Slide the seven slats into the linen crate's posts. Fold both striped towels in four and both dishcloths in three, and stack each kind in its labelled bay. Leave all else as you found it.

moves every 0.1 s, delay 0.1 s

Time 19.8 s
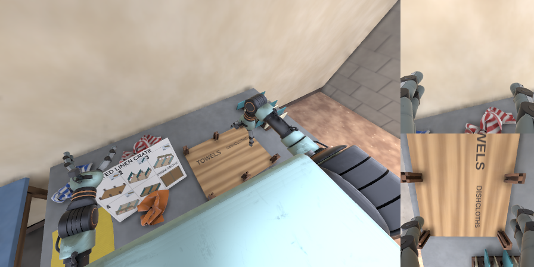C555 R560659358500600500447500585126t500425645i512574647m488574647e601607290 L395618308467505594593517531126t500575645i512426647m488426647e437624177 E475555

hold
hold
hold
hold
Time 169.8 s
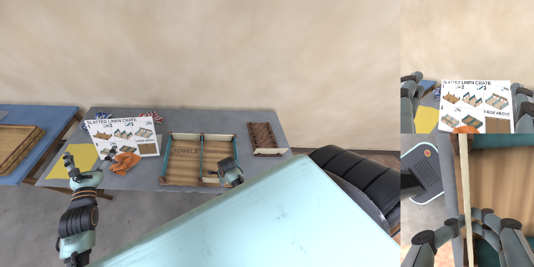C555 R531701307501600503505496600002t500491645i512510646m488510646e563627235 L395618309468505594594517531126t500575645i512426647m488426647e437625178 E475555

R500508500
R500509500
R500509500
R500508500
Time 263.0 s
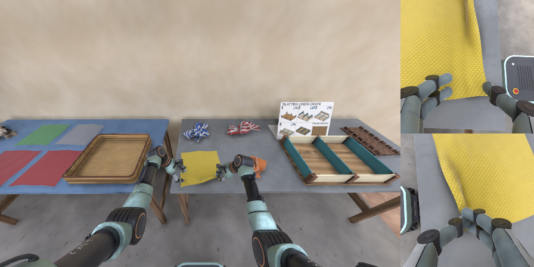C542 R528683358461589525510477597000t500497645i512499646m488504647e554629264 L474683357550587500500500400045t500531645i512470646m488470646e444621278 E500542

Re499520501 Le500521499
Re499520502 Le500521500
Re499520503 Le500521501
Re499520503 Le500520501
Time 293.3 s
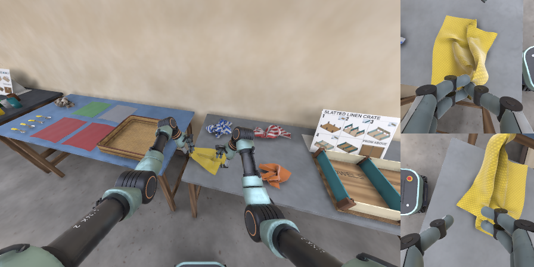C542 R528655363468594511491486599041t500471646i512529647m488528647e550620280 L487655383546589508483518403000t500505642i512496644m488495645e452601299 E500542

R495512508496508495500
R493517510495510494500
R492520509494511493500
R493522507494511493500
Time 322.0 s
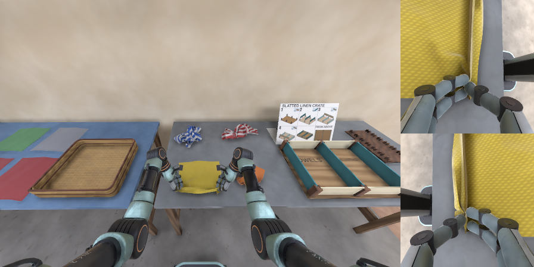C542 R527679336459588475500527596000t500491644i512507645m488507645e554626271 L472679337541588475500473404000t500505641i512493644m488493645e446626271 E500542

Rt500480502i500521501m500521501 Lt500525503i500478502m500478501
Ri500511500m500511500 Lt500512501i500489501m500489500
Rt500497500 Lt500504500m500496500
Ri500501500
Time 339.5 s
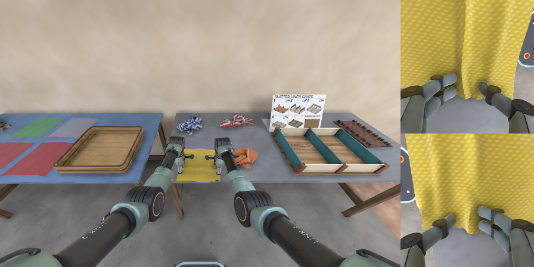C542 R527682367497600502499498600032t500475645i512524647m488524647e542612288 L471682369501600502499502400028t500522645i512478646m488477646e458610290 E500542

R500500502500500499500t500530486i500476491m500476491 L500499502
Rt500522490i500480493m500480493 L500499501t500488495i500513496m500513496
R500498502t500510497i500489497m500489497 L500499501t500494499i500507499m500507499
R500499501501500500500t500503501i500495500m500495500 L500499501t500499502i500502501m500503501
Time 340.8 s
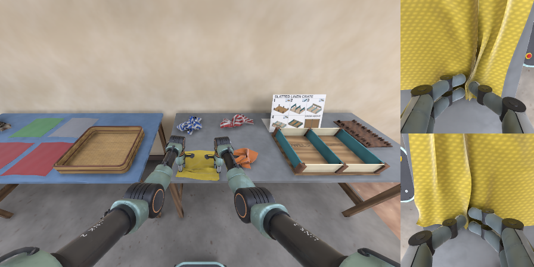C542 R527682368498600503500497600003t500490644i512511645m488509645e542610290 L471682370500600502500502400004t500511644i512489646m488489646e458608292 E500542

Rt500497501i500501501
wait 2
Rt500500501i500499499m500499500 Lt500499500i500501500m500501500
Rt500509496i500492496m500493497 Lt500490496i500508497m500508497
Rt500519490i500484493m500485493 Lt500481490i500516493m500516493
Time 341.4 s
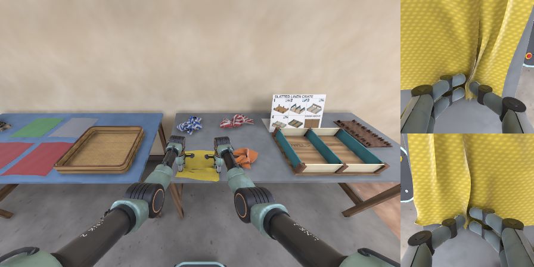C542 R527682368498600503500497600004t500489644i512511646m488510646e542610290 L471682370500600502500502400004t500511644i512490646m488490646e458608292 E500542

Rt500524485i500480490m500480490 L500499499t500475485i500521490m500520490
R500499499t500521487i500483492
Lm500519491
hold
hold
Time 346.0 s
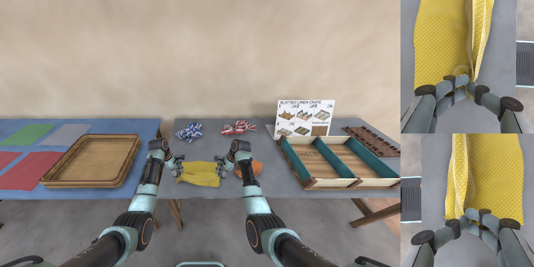C542 R527670352466594500499500600000t500495642i512505644m488505644e550624273 L471670354533595500500500400000t500506643i512494645m488493645e449624275 E500542

R500499493 L500499493 B506500500
R500499494 L500499494 B505500500
R500499496
hold
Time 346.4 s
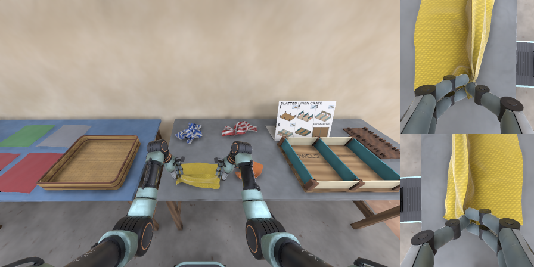C542 R527670350466594500499500600000t500495642i512505644m488505644e550626271 L471670351533595500500500400000t500506643i512494645m488493645e450625273 E500542

L500500499
hold
hold
hold
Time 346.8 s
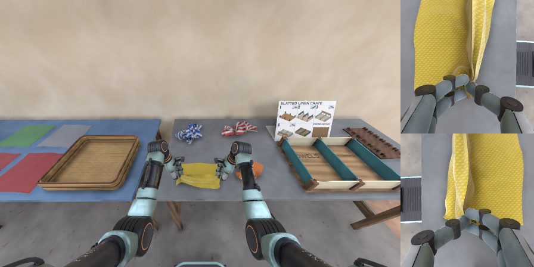C542 R527670350466594499499500600000t500495642i512505644m488505644e550626271 L471670351533595500500500400000t500506643i512494645m488493645e450625273 E500542

R500497501 L500497501
R501493503500500499500 L500493503500500501500
R501490507 L501490506
R501489511500500498500 L501489509500500502500
R501491515501501497500 L501492512500500503500
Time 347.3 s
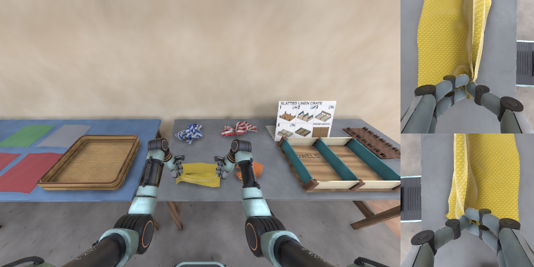C542 R527668351467594499499501600000t500495642i512505644m488505644e550625273 L471668353532595500500500400000t500506643i512494645m488493645e450624274 E500542

R500494517501501496500 L501495516500500504500
R500499519500500494500 L501499518500500506500
R499503519500500493500 L501503519501500507500
R499507517500500492500 L501507517500500508500
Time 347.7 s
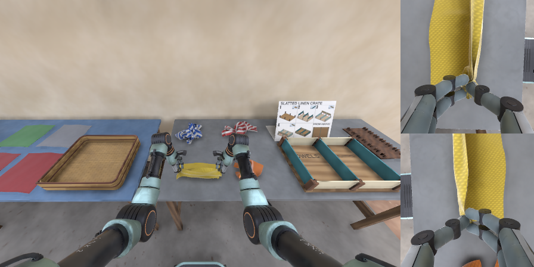C542 R527666359473596500500500600000t500495642i512505644m488505644e548620280 L472666359526597499500499400000t500506643i512494645m488493645e452619281 E500542

R499509515500500492500 L501509514500500508500
R499511514500500492500 L501511513500500508500
R499513513500500492500 L501514513500500508500
R499514513500500492500 L500514513500500508500
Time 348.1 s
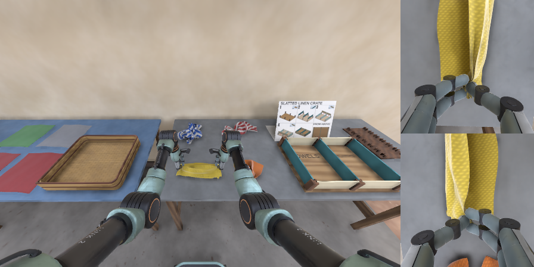C542 R527670366484599499500501600000t500495642i512505644m488505644e546614287 L472670366515599499500499400000t500506643i512494645m488493645e455613288 E500542

R499514513501500492500 L500514513501500508500
R499513511501500493500i500484492 L501513511501500507500
R500511509501500494500 L501511509501500505500
R500508507501500495500 L500508507501500503500
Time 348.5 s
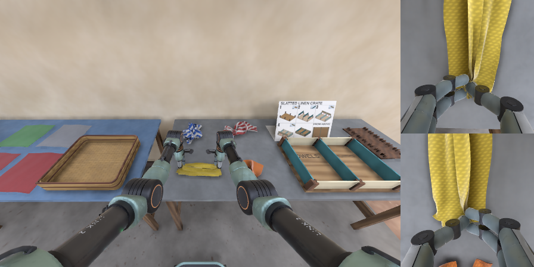C542 R527676371494600499500501600000t500495642i512505644m488505644e544605294 L472676371505600499500499400000t500506643i512494645m488493645e457604295 E500542

R500505504501500497500 L500505504501500502500
R500502501 L500502501
hold
R500499499501500500500 L500499499501500500500
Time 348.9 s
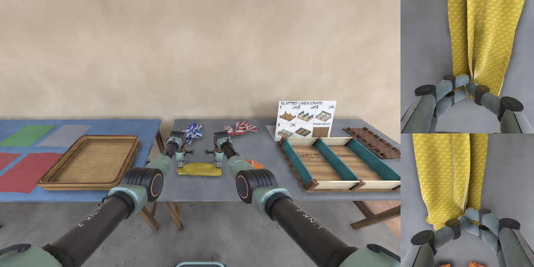C542 R527679373500600499500501600000t500495642i512505644m488505644e543599299 L472679374500600499500499400000t500506643i512494645m488493645e457598299 E500542

hold
hold
hold
R501496498500500501500 L500495498500500498500
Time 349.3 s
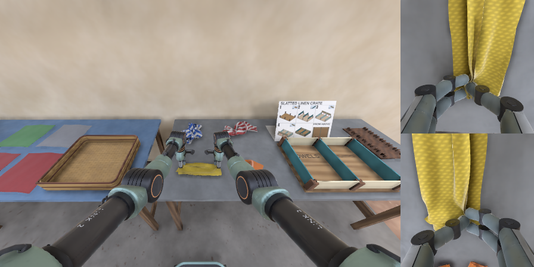C542 R527679374500600500500500600000t500495642i512505644m488505644e543600298 L472680374500600500500500400000t500506643i512494645m488493645e457599299 E500542

R501491496500500504500 L499491496500500496500
R501485494500500507500 L499485493500500494500
R501479492500500509500 L499479491500500492500
R502473490501500511500 L499472489501500489500
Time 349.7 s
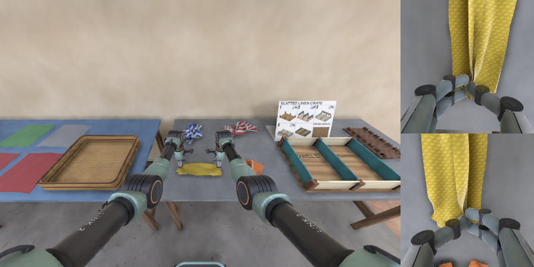C542 R527676373494600500500500600000t500495642i512505644m488505644e544604295 L472676373505600500500500400000t500506643i512494645m488493645e456604295 E500542

R501468487502500512500 L499468486502500487500
R501465484503500512500 L499465484503500487500
R501464483504499512500 L499464483504501488500
R501463486507499510500 L499463486507501490500
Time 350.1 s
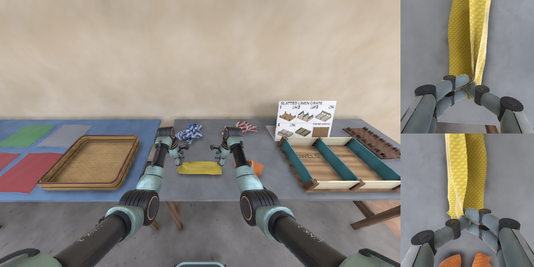C542 R527663368478598503500497600000t500495642i512505644m488505644e547614287 L472663368522597503500503400000t500506643i512494645m488493645e453614287 E500542

R501463491509499507500 L499463491509501493500
R500461494510499505500 L500461494510501495500
R500461495511499505500 L500461495511501496500
R500461497511499504500 L500461496511501496500
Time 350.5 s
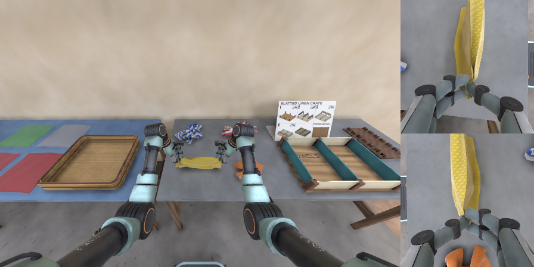C542 R527648364467593515500484599000t500495642i512505644m488505644e549620281 L472647364533593515500516401000t500506643i512494645m488493645e451620281 E500542

R501461497511499503500 L499461497512501496500
R500460499512500502500 L500460499512501497500
R499462499512500502500 L500462500512500499500
R499466500511499501500 L500466500511500499500
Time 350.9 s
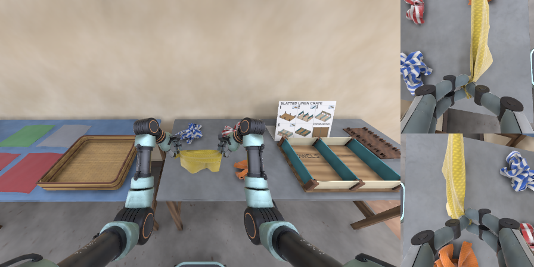C542 R527631364463588530500468595000t500495642i512505644m488505644e549621279 L472631364538587530500533406000t500506643i512494645m488493645e450622278 E500542

R500471501509499501500 L500471500509500499500t500477486
R500479501507500501500 L500479501506501499500
R500486501505500500500 L500486501504501500500
R500493500 L500493500503500500500
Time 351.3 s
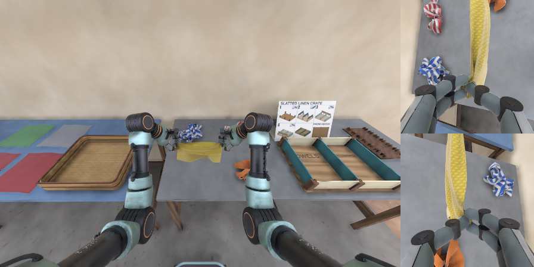C542 R527619365461582542500455589000t500495642i512505644m488505644e548621279 L472619365539582541500545411000t500506643i512494645m488493645e451621279 E500542

Li500518490
hold
hold
hold
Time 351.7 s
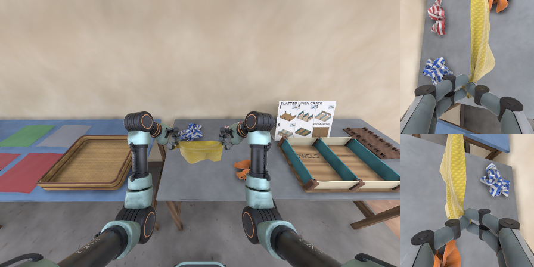C542 R527617365462582543500453588000t500495642i512505644m488505644e548621279 L472617365539581544500547412000t500506643i512494645m488493645e451621279 E500542

L500499499
hold
hold
hold
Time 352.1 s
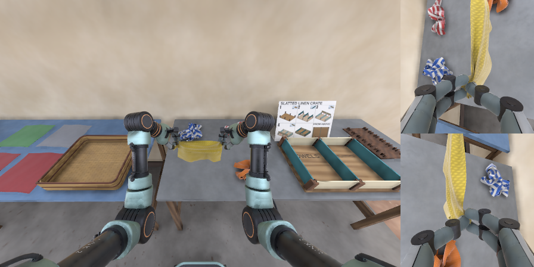C542 R527617365462582543500453588000t500495642i512505644m488505644e548621279 L472617365539581543500547412000t500506643i512494645m488493645e451621279 E500542

hold
hold
hold
hold
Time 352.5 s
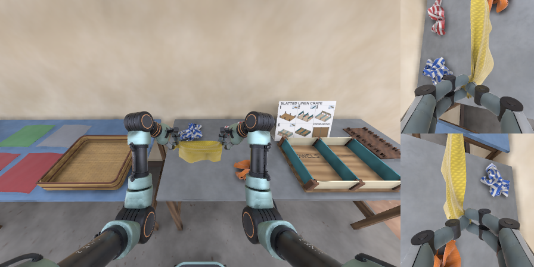C542 R527617365462582543500453588000t500495642i512505644m488505644e548621279 L472617365539581543500547412000t500506643i512494645m488493645e451621279 E500542

hold
hold
hold
hold
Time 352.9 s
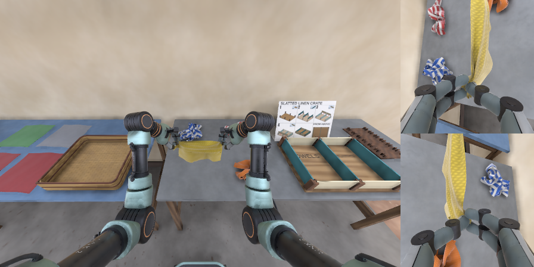C542 R527617365462582543500453588000t500495642i512505644m488505644e548621279 L472617365539581543500547412000t500506643i512494645m488493645e451621279 E500542

hold
hold
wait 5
B504498496
B510496490
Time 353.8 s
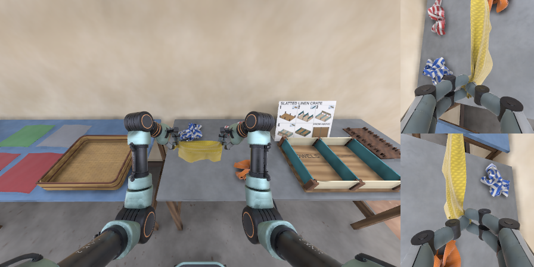C542 R527617365462582543500453588000t500495642i512505644m488505644e548621279 L472617365539581543500547412000t500506643i512494645m488493645e451621279 E500542

B517493482
R502501501500500501500 B523490475
B530486468
B535484463
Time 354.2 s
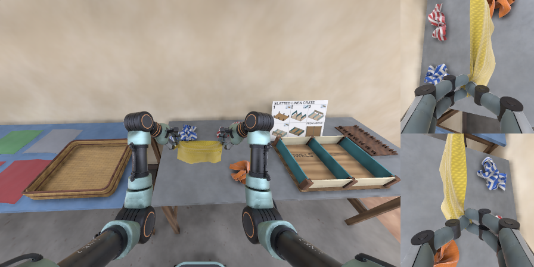C542 R527617365461581543500453588000t500495642i512505644m488505644e548621280 L472617365539581544500547412000t500506643i512494645m488493645e451621280 E500542

B540481456
B545478450
B550476445
B554473440
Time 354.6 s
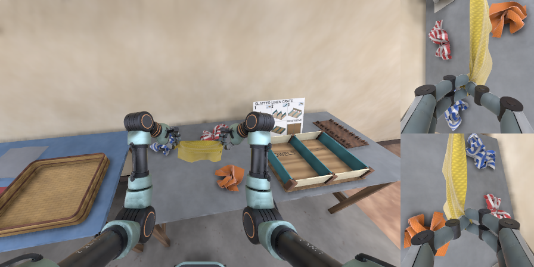C542 R527617365461581543500453588000t500495642i512505644m488505644e549621279 L472617365539581544500547412000t500506643i512494645m488493645e451621280 E500542

B557472438
B559471435
B562469431
B563468429
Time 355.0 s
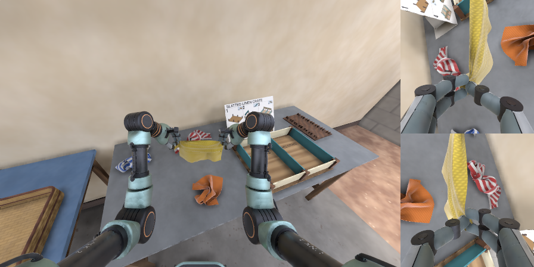C542 R527617365461581543500453588000t500495642i512505644m488504644e548621279 L472617365539581543500547412000t500506643i512494645m488493645e451621279 E500542

B566467427
B565467429
B564468430
B564468429
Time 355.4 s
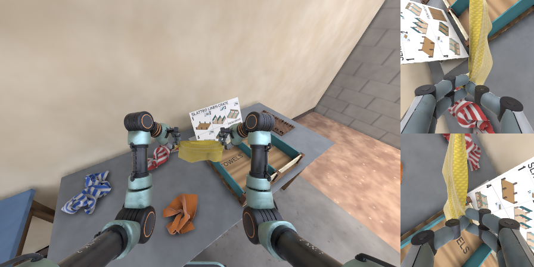C542 R527617365461581543500453588000t500495642i512505644m488504644e548621278 L472617365539581543500547412000t500506643i512494645m488493645e451621278 E500542

B562469431
B559470434
B556472437
B553474441
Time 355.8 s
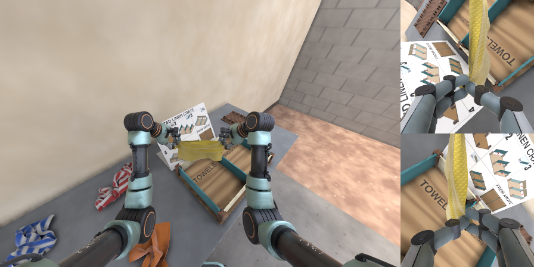C542 R527617364461581543500453588000t500495642i512505644m488504644e548621278 L472617365539581543500547412000t500506643i512494645m488493645e451621279 E500542

R500498498 B549476446
B545479451
B540482457
B535484462
